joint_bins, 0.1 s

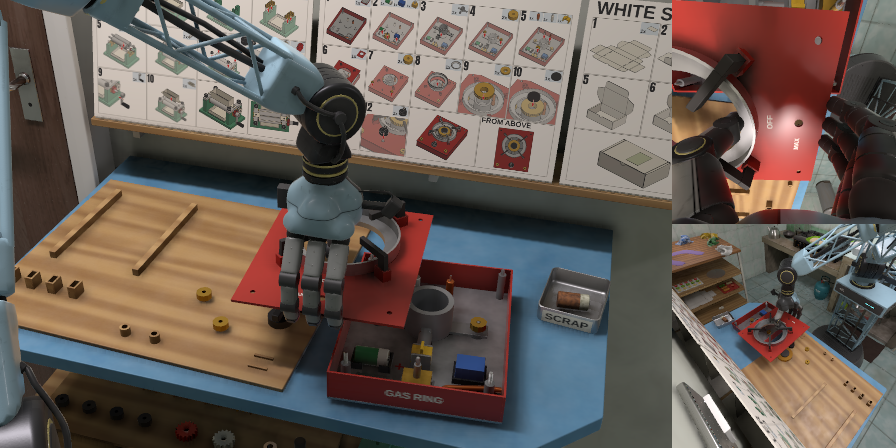R joints -39 41 -62 115 45 54 125, 630 -74 127, -3 0 -100, -99 -14 3, 105, tips 0 -65 176, 30 63 178, 0 63 178, -30 63 178. Torso joints 474. Camera -261 -446 857, 78 31 -55, 37 -93 0

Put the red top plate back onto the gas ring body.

140 129 128 127 131 130 114 150 128 128 128 128 128 128 128 128 128 128 128 128 128
